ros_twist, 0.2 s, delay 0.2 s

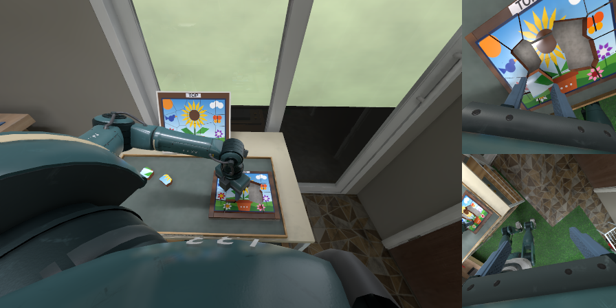R 362 -316 1281, 0 0 -100, 0 -100 0, 110. L 369 208 839, 0 0 -100, -18 -98 0, 45. Base. Head 32 46. Camera 98 43 1369, 59 37 -72, 53 -85 0

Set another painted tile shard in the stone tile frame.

right_twist: {linear: {x: 0.000, y: 0.000, z: 0.000}, angular: {x: 0.00, y: 0.00, z: 0.00}}
right_gripper: {position: 0.110}
left_twist: {linear: {x: 0.001, y: -0.001, z: -0.022}, angular: {x: 0.00, y: 0.00, z: 0.00}}
left_gripper: {position: 0.035}
cmd_vel: {linear: {x: 0.000, y: 0.000}, angular: {z: 0.00}}
head: {pan: 0.00, tilt: 0.00}
